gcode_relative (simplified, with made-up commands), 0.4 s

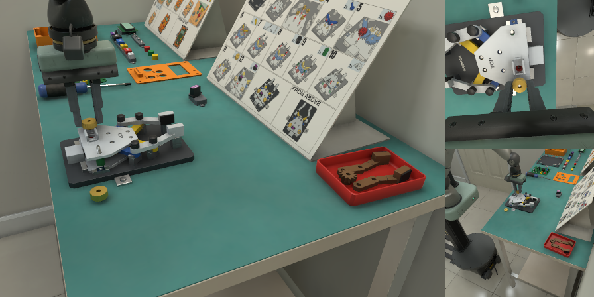R 463 227 61, 0 0 -100, -100 4 0, 23. Camera 410 -401 363, 38 77 -52, 90 -43 3

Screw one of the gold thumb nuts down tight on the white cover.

G91 G1 X0.0 Y0.0 Z0.0 A0.1 B0.0 C-47.3 S0.3
